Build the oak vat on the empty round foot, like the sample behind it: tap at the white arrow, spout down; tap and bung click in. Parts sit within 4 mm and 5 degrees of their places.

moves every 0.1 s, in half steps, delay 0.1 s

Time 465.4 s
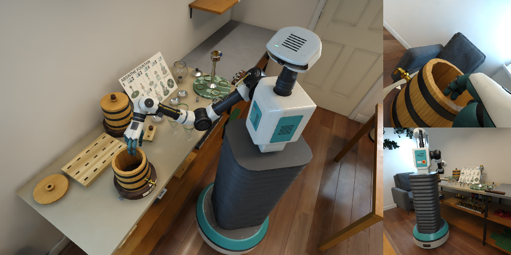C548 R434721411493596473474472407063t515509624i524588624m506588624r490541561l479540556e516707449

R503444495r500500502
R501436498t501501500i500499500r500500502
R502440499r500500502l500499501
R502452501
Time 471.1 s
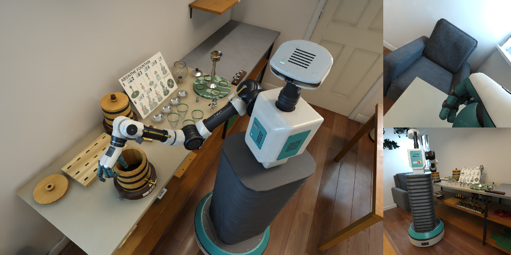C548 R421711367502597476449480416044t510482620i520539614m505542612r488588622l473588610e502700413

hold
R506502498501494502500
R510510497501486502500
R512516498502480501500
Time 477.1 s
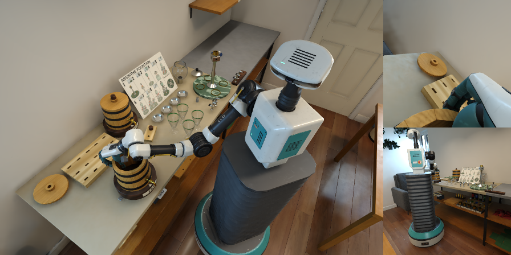C548 R404728393479597490402480509044t510482620i520539614m505542612r488588622l473588610e513710410

R507496531500540500500
R511498530500538500500
R514498531500538500500
R516498531502540499500
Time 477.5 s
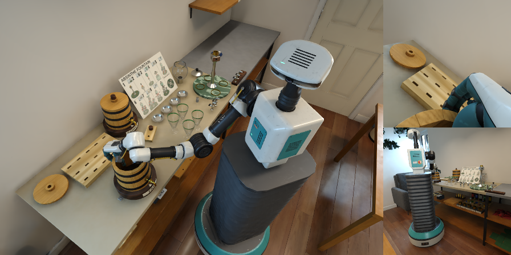C548 R405728401477597497410480538044t510482620i520539614m505542612r488588622l473588610e514710408

R515496529502540499500
R519494528500540500500
R521496527500538500500
R522496525500538500500
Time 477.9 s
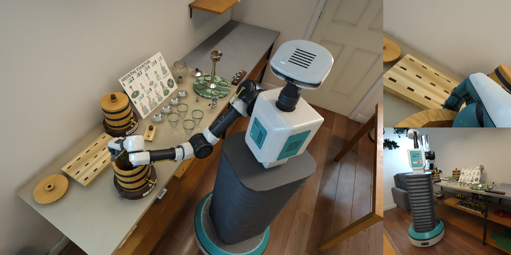C548 R408728407477597504424480562044t510482620i520539614m505542612r488588622l473588610e513709407

R524496524500540500500
R525496522500540500500
R525496520502536499500
R518496511502524499500
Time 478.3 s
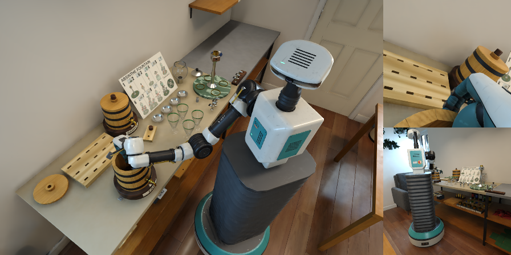C548 R413729412479597510444480581044t510482620i520539614m505542612r488588622l473588610e512707406

hold
hold
hold
hold
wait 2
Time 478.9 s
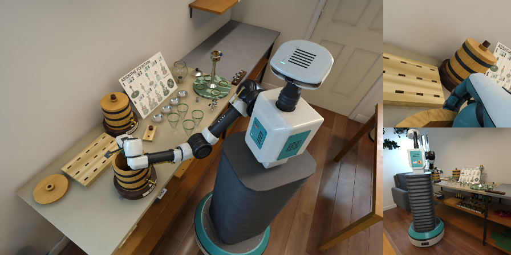C548 R414728414480597512450480584044t510482620i520539614m505542612r488588622l473588610e512707406

hold
R506496492
R509496487
R510496484498500501500
R511494486
R509492489
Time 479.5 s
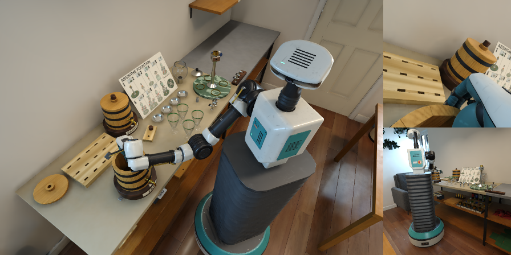C548 R415728411480597511450480585044t510482620i520540614m505542612r488588622l473588610e513707404

R509490489i500498498m500498498
R508488491i500496496m501496496
R508486491i500494495m501494495
R506486492i498492494m502493493
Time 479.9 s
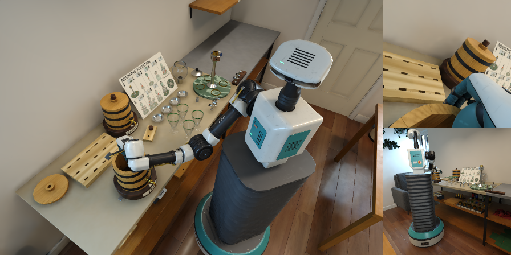C548 R416727411480597511450480585046t510482620i520542615m505543613r488588622l473588610e513707403

R506486492i498491494m502492492
R506484492i497489493m501490491
R507484489i498489493m500490491
Ri499490493
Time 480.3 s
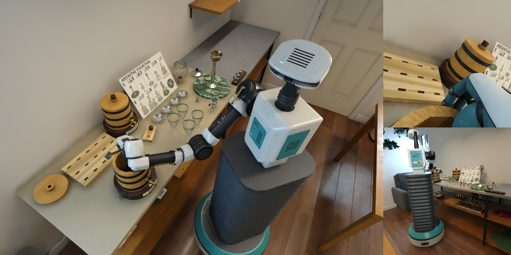C548 R416726411480597511450480585043t510482620i520539614m505541612r488588622l473588610e513707403

Ri500491493m498492492
Ri501492493m498493493
Ri501494493m499494494
Ri501495494m501494494
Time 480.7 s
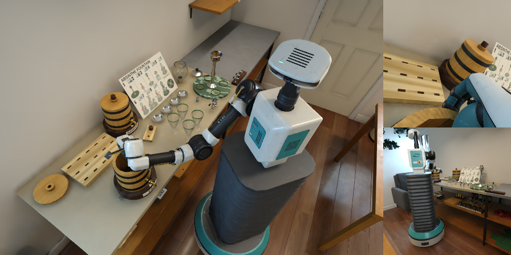C548 R416726411480597511451480585043t510482620i520538614m505540611r488588622l473588610e513707403

R507488489i500496494m501495494
R507486489i500496495m501496495
R507484489i499496496m502496495
R506482492i499494497
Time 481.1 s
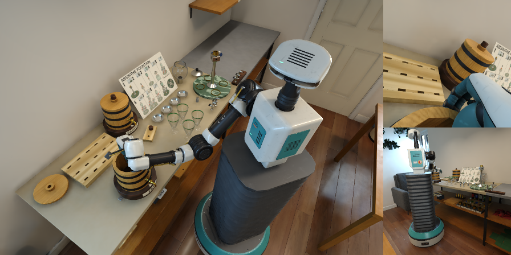C548 R416726410480597511450480585045t510482620i520541613m505542612r488588622l473588610e513707403

Ri498493498m501493494
Ri498491497m501492493
Ri498490496m500491492
Ri499490494m499490492
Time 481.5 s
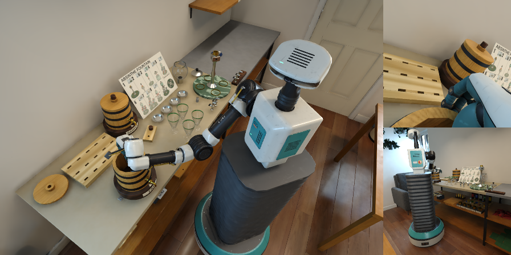C548 R416725410480597511450480585044t510482620i520540615m505542613r488588622l473588610e513706403

R506490492i500491492m498490491
Ri500494494
R507488489i501498496m500493491
R507486489i500500497m501494491
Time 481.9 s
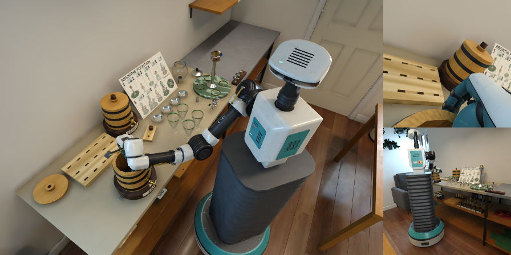C548 R416725410480597511451480585042t510482620i520538614m505540612r488588622l473588610e513706403

R508484491i500501497m501495491
Rm502495491
Ri500498497m502494492
Ri499495498m502492493
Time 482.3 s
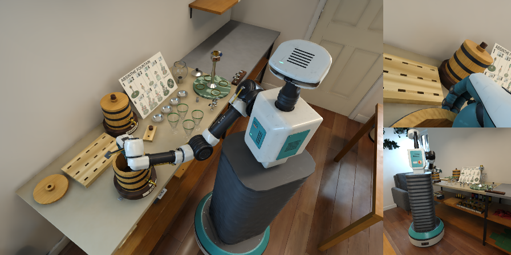C548 R417724410480597511450480585046t510482620i521542613m505543611r488588622l473588610e513706402

Ri499492498m502490493
Ri499490498m500488493
R503494495i499490497m500488492
R501500496i499491496m499489492
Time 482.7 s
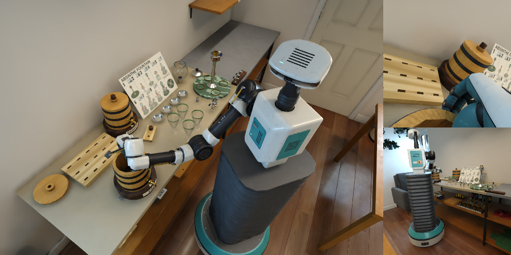C548 R416724410480597511450480585043t510482620i520539615m505540612r488588622l473588610e513706403

R501504498i499494495m498492492
R502508499i500500497m499496493
R499512502i501507501m500501495
R499512504i501510502m501505498
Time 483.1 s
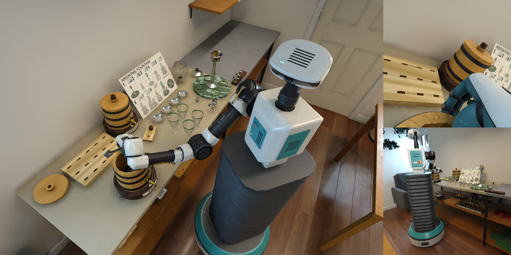C548 R415725411480597511450480585040t510482620i520536612m504537608r488588622l473588610e512706404

R499506504m500508503
Ri500501500m500506506
Ri500496499m500501504
Ri500496500m500498502
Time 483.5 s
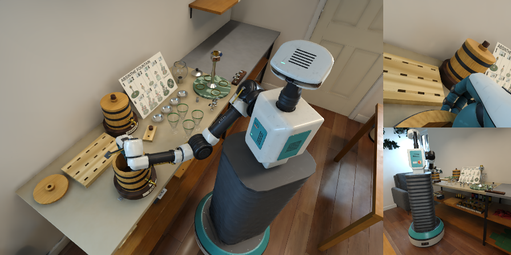C548 R415727412480597511450480585047t510482620i520543614m505545611r488588622l473588610e512707404

R502496499m500497500
Ri499499500
R496496495500492500500
R485498486500476500500
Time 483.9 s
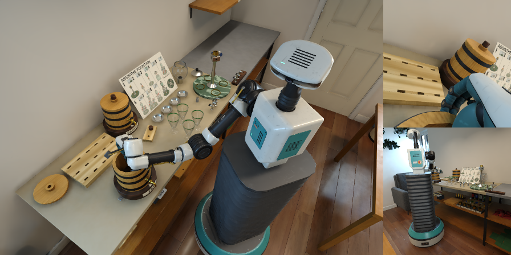C548 R415727412480597511450480584044t510482620i520540614m505542612r488588622l473588610e512707405

R479498479500466500500
R478496475501462502500
R482496474501462502500
R483498472501460502500
